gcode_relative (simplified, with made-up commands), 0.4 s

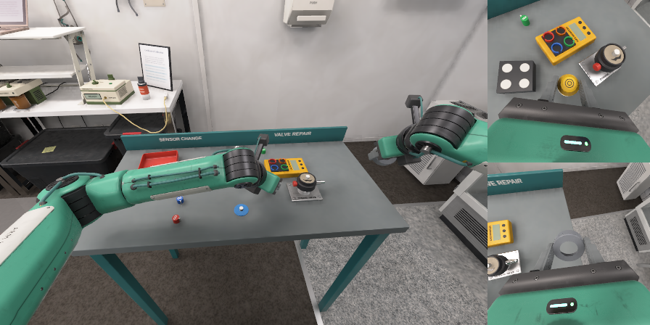R 599 -409 152, 63 -18 -75, -3 -98 21, 59. L 591 -90 54, 52 -43 -74, -64 -77 0, 43. Camera 140 -3 510, 77 -1 -64, -1 -100 0

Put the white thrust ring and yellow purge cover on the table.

T1 G91 G1 X0.1 Y0.2 Z0.0 A0.0 B0.0 C0.0 S48.6
T2 G91 G1 X0.6 Y2.1 Z-27.1 A0.0 B0.0 C0.0 S33.2
